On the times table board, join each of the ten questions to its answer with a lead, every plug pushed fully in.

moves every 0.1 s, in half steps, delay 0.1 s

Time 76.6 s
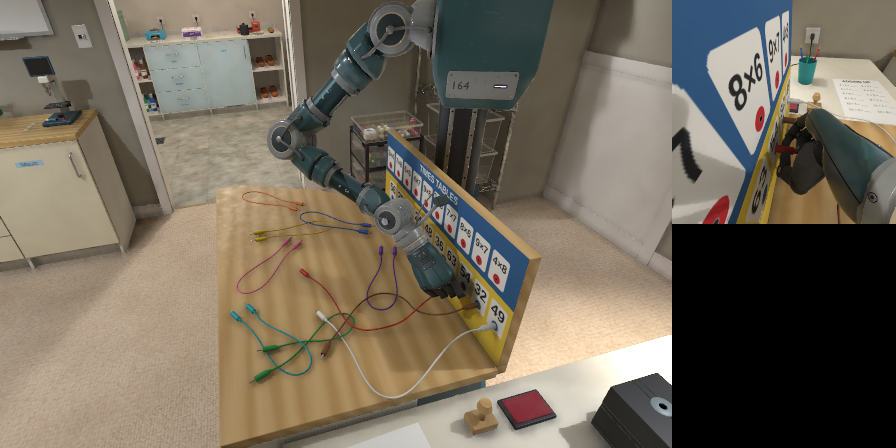C533 R561655411558581509515500401000t515536605i518556608m507545563r490543556l478542551e470589480

hold
R502500501
hold
hold
hold
Rt504519489i504482488
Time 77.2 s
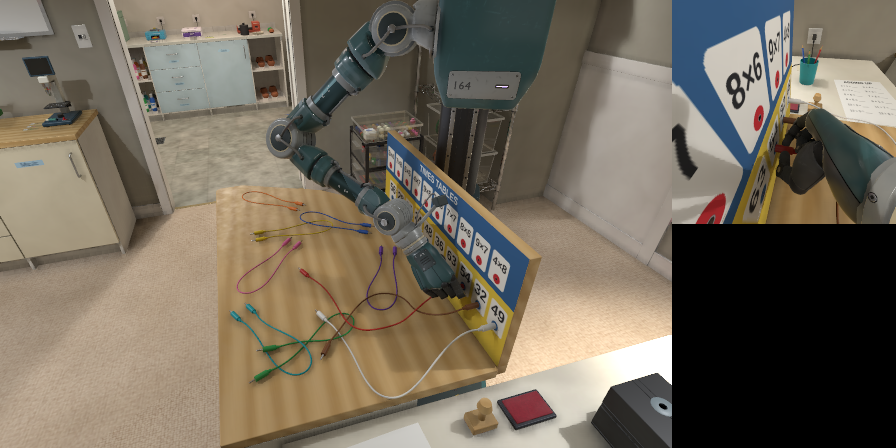C533 R561655411558581509515500401000t515536606i518556608m507545563r490543556l478542551e469588479

Rt502508496i502492496
Rt500499500i500501500
hold
Rt500498500i499502500
Rt500498500i500502500
Rt500495500i499505500m500500501
R502500501t501492500i499509499m500499505r500500503l500499501
Rt502495500i499506499m500498507r500498506l501497504
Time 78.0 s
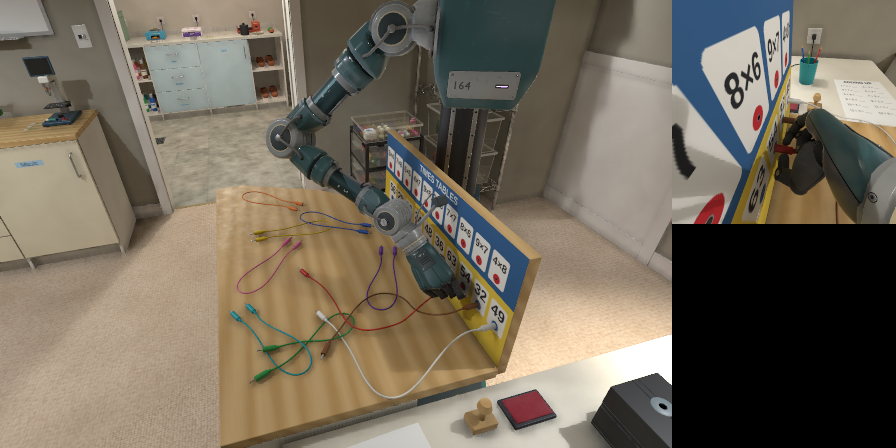C533 R561655411558581509515500401008t515531606i518562608m507545563r490543556l478542551e469588479

Rm500499507r500497507l501498506
Rt501501500m500500506r500498505
R490490497r500500502l501500504
R475476493r500500502l500500502
R452462486500506503500m500500501
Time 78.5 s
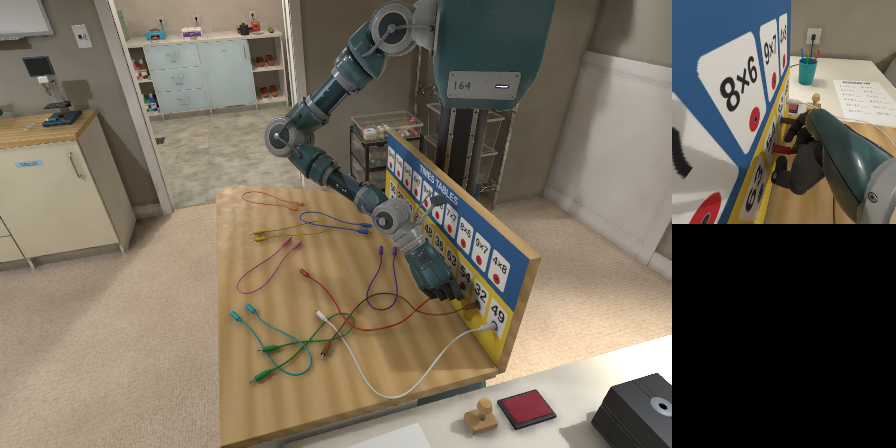C533 R559653411558581509515500401012t517528606i517566607m507543573r490541564l479539558e468587479

R433454482501512506500l500500501
R413458476500528513500r500500501
R397466470500544520500
R389474471502556524500
R386476468503562525500e501488538
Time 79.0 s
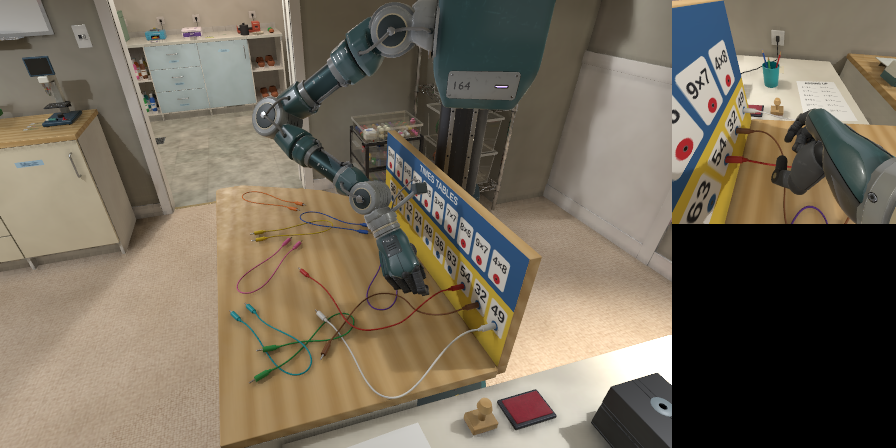C533 R537644404550587496492501400012t517528606i517566607m507543574r490541566l478539560e461578485

R387478467506564525500
R387480464509564524500
R395488466511566521500
R403496469512568517500
R418504473509570512500
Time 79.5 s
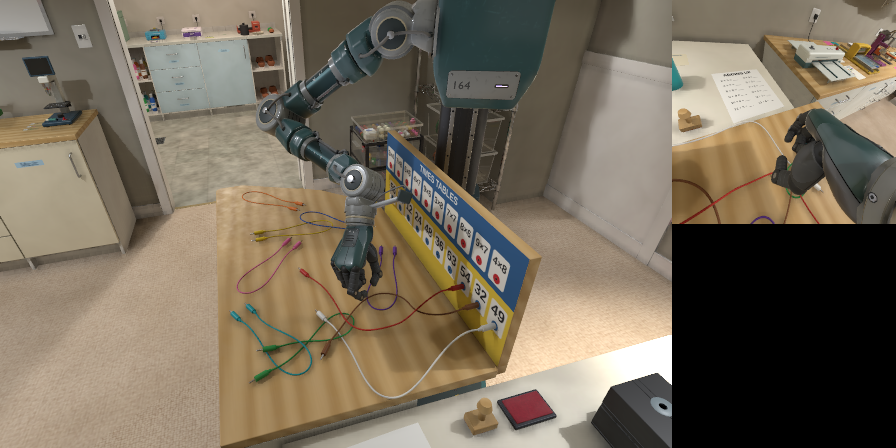C533 R508639395525595482439501421012t517528606i517566607m507543574r490541566l478539560e462578490

R430514477505570506500e538550473
R446526482502570501500e546556472
R461538483496570499500e557560475
R477548487491570498500
R492556491486568499500
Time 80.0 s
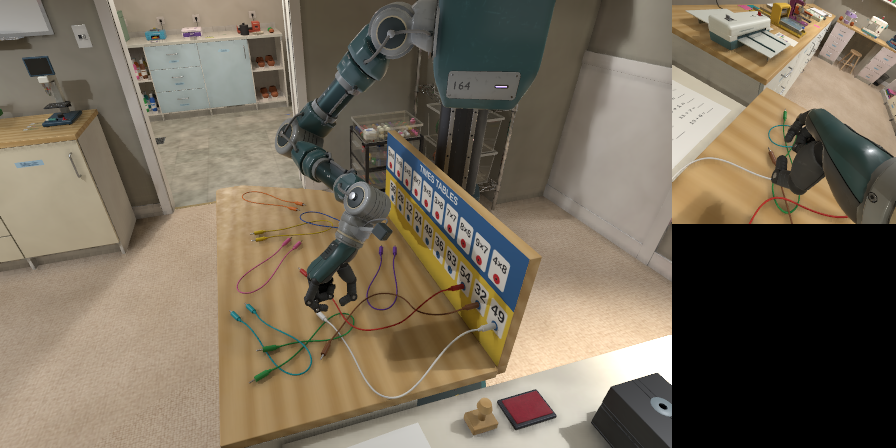C533 R491645389509596473404500470012t517528606i517566607m507543574r490541566l478539560e473592484

R499562494483568499500
R502564494480566503500e587554475
R504560495482558504500e575542471
R504554495485548504500
R502542497490534503500
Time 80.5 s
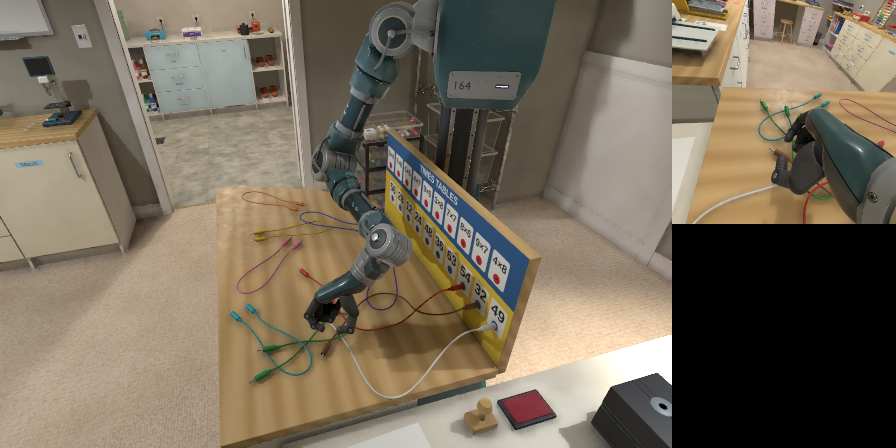C533 R489661387489590459403500526012t517528606i517566607m507543574r490541566l478539560e494606479

R501532498493524502500
R502518501
hold
R502500501
R502498501500500500500
R502500501
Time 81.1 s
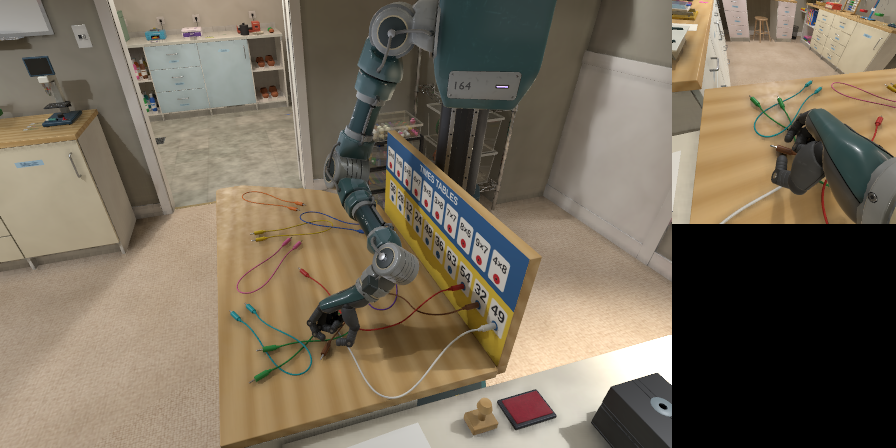C533 R489666386482588457408500539012t517528606i517566607m507543574r490541566l478539560e502609475

R498508506
R490518513500496503500
R488524513
R491526508500498500500
R499524502
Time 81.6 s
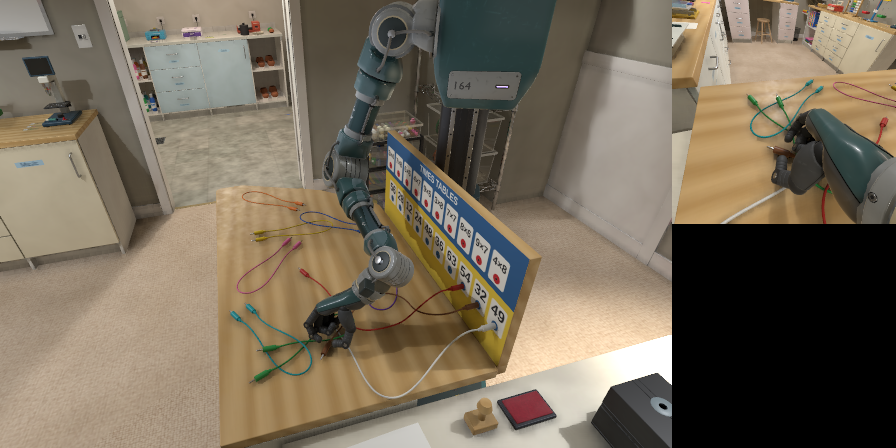C533 R487670388482588457407499538012t517528606i517566607m507543574r490541566l478539560e501609476

R503522500
R503516500
R502512501t500501500i500499500
R502508501t501505500i501495500
hold
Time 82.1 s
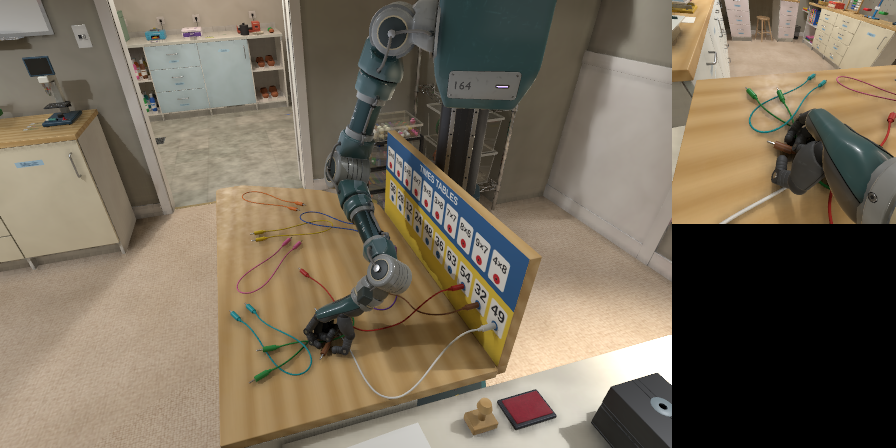C533 R486675388482588457407500538011t517528606i517566607m507543574r490541566l478539560e502609476

hold
R503506502i500496501
Ri500496501
Rt499502501i500496501
Rt499503501i500496501
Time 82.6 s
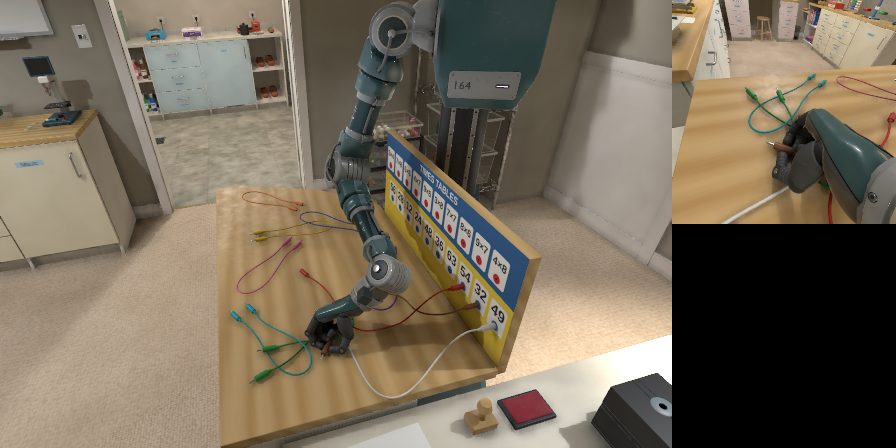C533 R486675388482588457407500538003t518533606i519559607m507543574r490541566l478539560e502609476

R504508501t499503500i500496500
Rt499500499i500499499
Rt500504498i501495498m500500499r500500498l501500498
R503506502t500508496i501492496m500500497r500500497
Rt500509496i501492496r500500497l501500497
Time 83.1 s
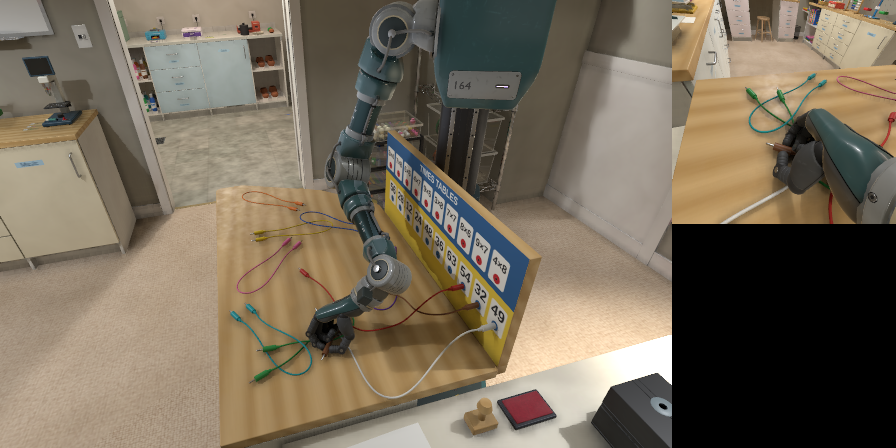C533 R486675388482588456407500538001t518534605i519557607m507543573r490541565l479539559e503609476

Rm500500497r500500497
R503506502m500500497r500500497l500500498
Ri501492497m500500497r500500497l500500498
hold
Rm500500497r500501497l500501498
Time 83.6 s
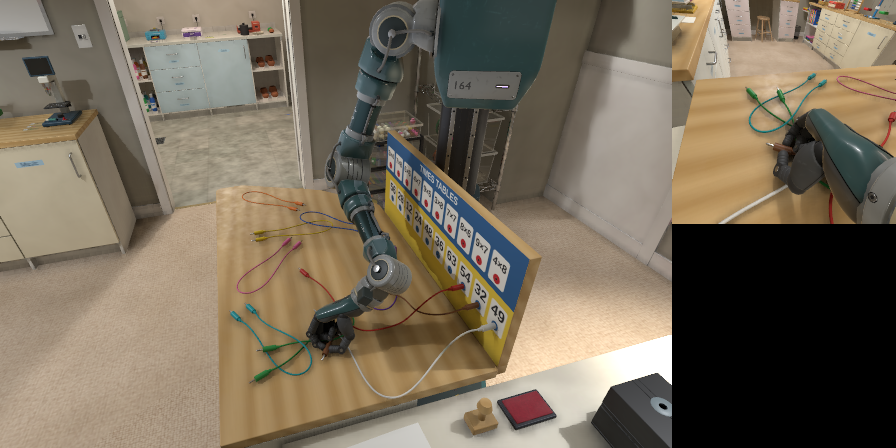C533 R486675388482588456407500538000t518535605i519556607m507544568r490540560l479540555e503609476

hold
Rt500509496m500500497r500501497l500501498
hold
hold
R503494502m500501499r499501499l500501499
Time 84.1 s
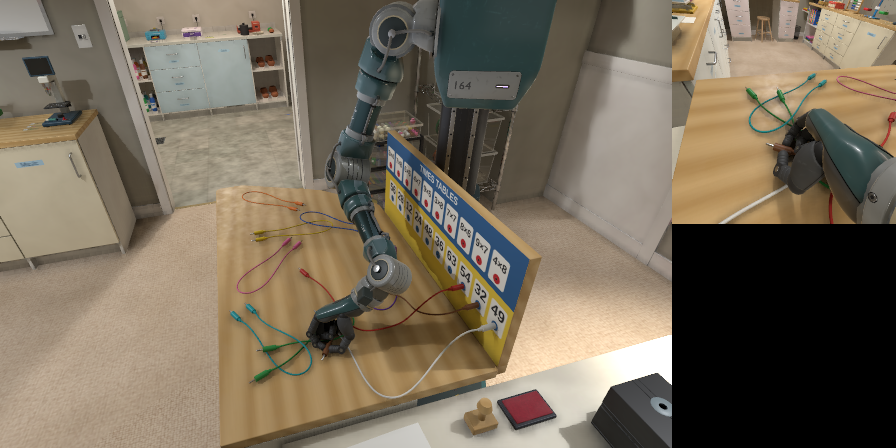C533 R486675388482588456407500538000t518535605i519556607m507544564r490542557l478541552e503609476

R503480502
R501456498500498500500t501508497m500501499r500501499l500501499
R501438498500494500500t501505498i501495498
R498418496500486500500t501504498i501496498e464484518
R496402492499476502500e448478518
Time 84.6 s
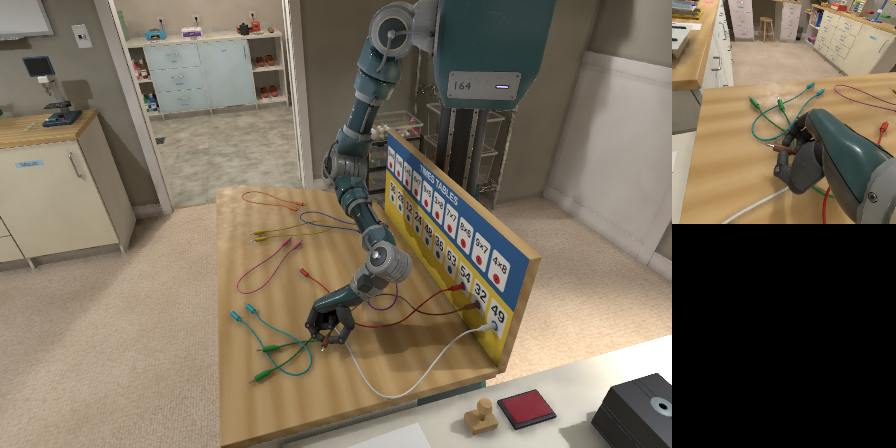C533 R487665388484589456406500535001t518535606i519556608m507545563r490543556l478542551e501609478

R493388482499464502500t500506497i501495497e431466518
R491378476500454500500t500507497i501494497e419456517
R489372472500448500500t500508497i501493497e413446512
R491372473499446502500t501509496i501492496e411440508
R491372473497446500500i502491495e412430503
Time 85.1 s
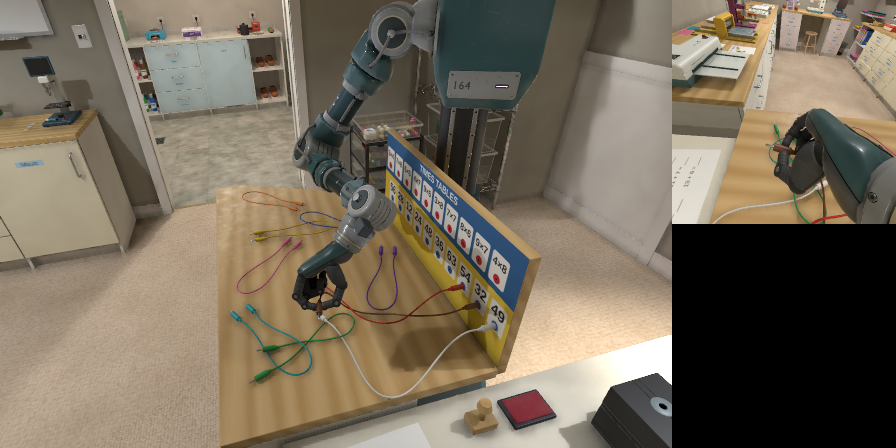C533 R485635382500588453400500499000t517535606i519556608m507545563r490543556l478542551e483600481

R493372472498446499500e414422500
R501376473498442499500e418414498
R509384474500438500500t501509495e424410500
R523402480500436500500
R536422485498436499500
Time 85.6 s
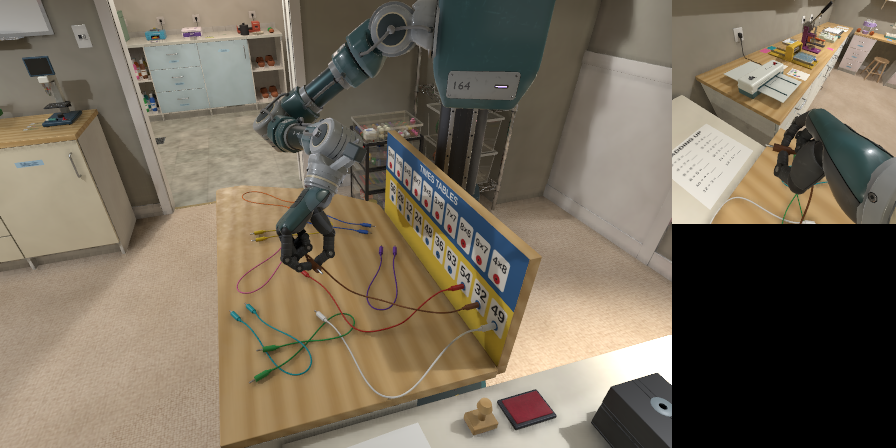C533 R485604375524588459414500449000t518535606i520556608m507545563r490543556l478542551e462580481

R556450492498436499500
R572476497498436499500
R590508503498438499500
R601534509500440497500
R609554515500444497500
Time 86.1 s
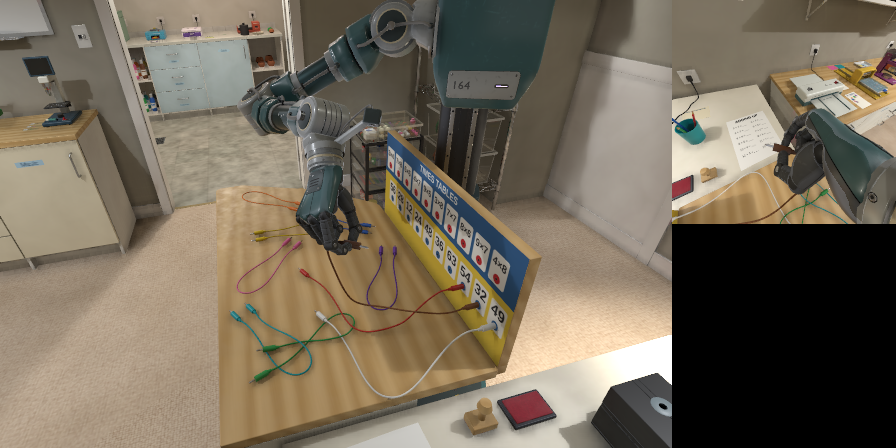C533 R503597374542588478455499411000t518535606i520556608m507545563r490543556l478542551e455569479

R609568518500450497500
R611576519500454497500
R610576521498456499500
R610574521500456500500
R607572521500456500500
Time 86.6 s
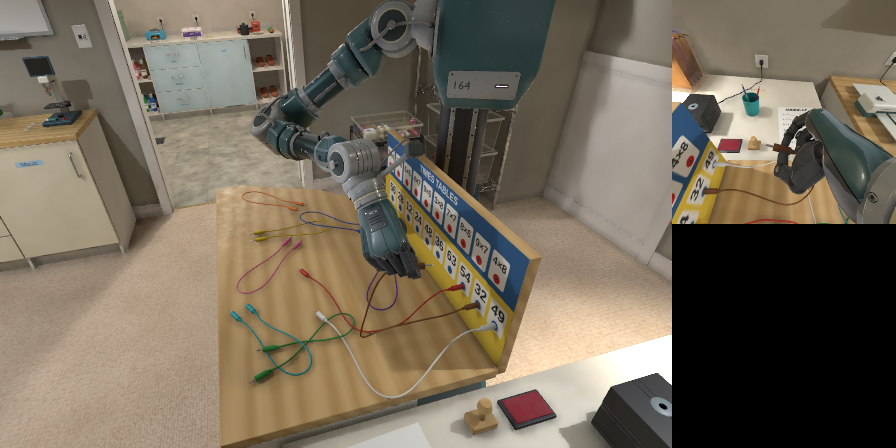C533 R531615380549587498497500400000t518535606i520556608m507545563r490543556l478542551e461579474

R601564522500464500500
R594552521500474500500
R581536519500484500500
R565524517500490500500t502507497i500494497
R546514512t501504498i499496498
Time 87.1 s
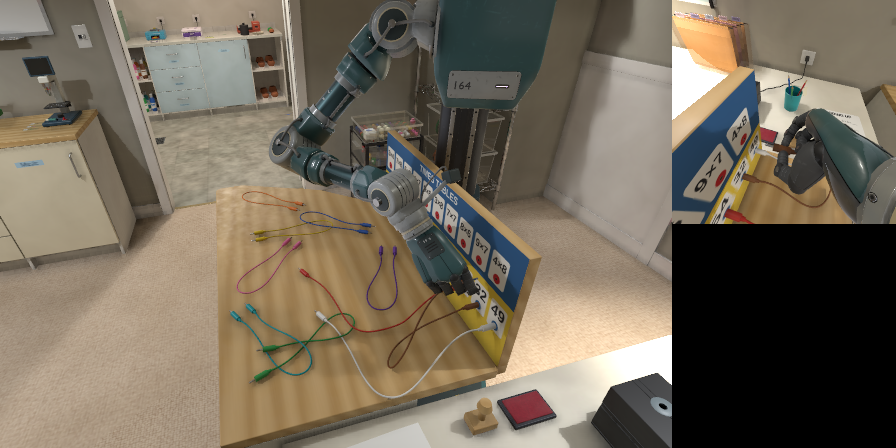C533 R555628385548587511522500402000t518535606i520556608m507545563r490543556l478542551e472591467

R531508509i500496498
R518502506r500500501
hold
R504500501
hold
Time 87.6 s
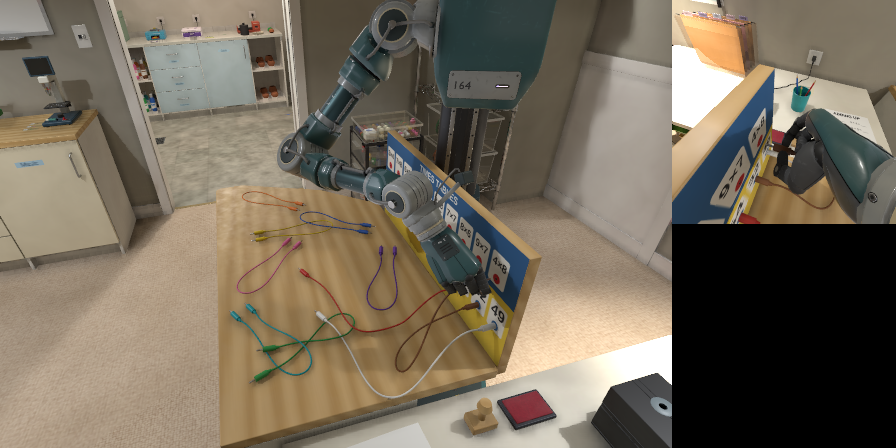C533 R560630387548587512523500403001t518535606i519556608m507545563r490543556l478542551e476594466

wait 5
R503500502
hold
hold
hold
R507500500500504500500
R512500501500508500500
R515500504
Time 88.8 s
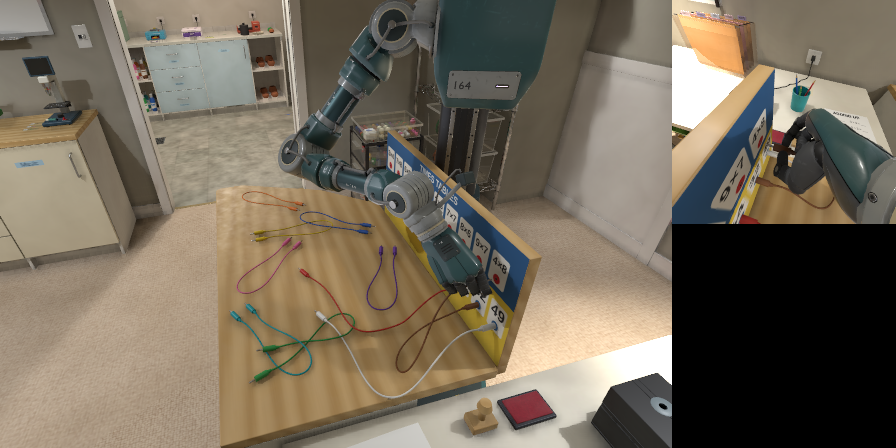C533 R561630387548587511521500402001t518535606i519556608m507545563r490543556l478542551e477595466

R512500504
R512500504
R512500504
R513498502
R512496504
